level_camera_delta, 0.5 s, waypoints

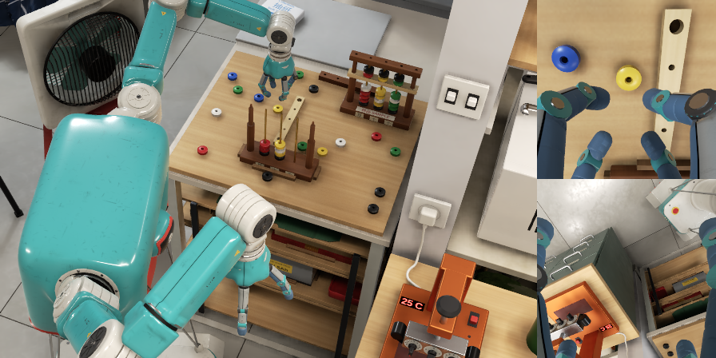R -9 1152 736, 0 100 0, 6 0 100, 126, tips 0 -73 123, 72 0 123, 0 72 123, -72 0 123. L 63 1503 1607, -1 100 0, 92 1 40, 38, tips 0 25 123, 26 0 123, 0 -26 124, -26 0 123. Base. Camera 2349, 2 76 65, 100 -3 0

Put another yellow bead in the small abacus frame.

R500500500 L500511506500500499501t500501500i500500500m500500500r499500500 B500500500
